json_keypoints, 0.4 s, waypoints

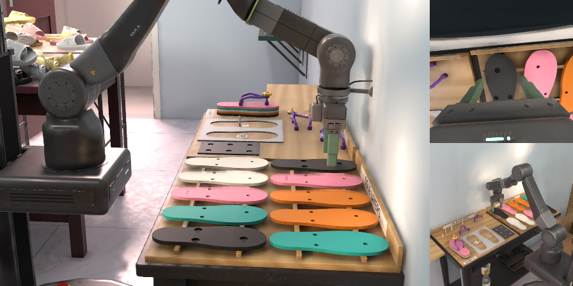R 668 -73 51, 0 0 -100, 0 -100 0, 82. Base. Camera 531 -1320 459, -9 95 -30, 100 9 -1
{"arm": {"points": [668.5, -73.2, 171.3, 668.2, -22.3, 51.2, 668.2, -124.3, 51.3]}, "base": [0.0, 0.0, 0.000]}

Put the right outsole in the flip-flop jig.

{"arm": {"points": [668.0, -72.8, 156.7, 667.9, -21.9, 36.6, 667.9, -123.9, 36.7]}, "base": [0.0, -0.1, 0.000]}
